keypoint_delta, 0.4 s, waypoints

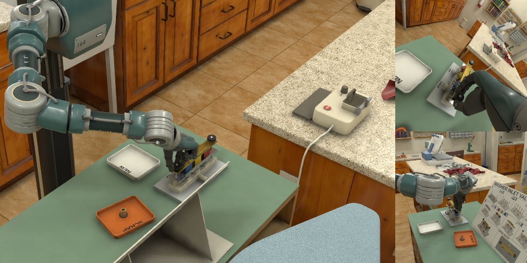R -2 1085 1311, 0 100 1, 57 -1 82, 21, tips 16 29 125, 24 63 126, 6 65 126, -10 40 66, -21 39 60. Base. Camera 2045, 3 59 80, 100 -5 0

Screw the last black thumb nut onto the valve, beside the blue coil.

R500501501507499514491500483t499512496i499494498m500494497r500500496l501500497 B500500500
